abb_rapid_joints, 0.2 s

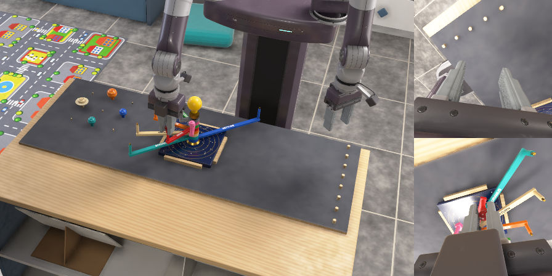R joints -2 59 8 78 0 36 8, 542 -171 138, -1 0 -100, -10 -100 0, 15. L joints 17 19 42 99 0 20 -148, 381 290 179, 0 0 -100, 76 -66 0, 54. Torso joints 744. Base. Camera 1635 268 1156, -72 -21 -67, -32 95 5
T_ROB_R: MoveAbsJ [-2.0,58.7,7.6,77.8,0.0,36.2,7.7], vmax, fine, tool0;
T_ROB_R: g_MoveTo 14.9;
T_ROB_L: MoveAbsJ [17.4,19.0,41.6,99.1,-0.2,20.0,-148.1], vmax, fine, tool0;
T_ROB_L: g_MoveTo 54.1;
Set_torso [743.5];
Set_base [0.0,0.0,0.0];

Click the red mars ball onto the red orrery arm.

T_ROB_R: MoveAbsJ [-2.3,58.6,7.8,78.1,0.0,35.7,7.9], vmax, fine, tool0;
T_ROB_R: g_MoveTo 0.0;
T_ROB_L: MoveAbsJ [17.4,19.0,41.6,99.2,-0.2,20.0,-148.2], vmax, fine, tool0;
Set_base [0.0,-0.1,0.0];
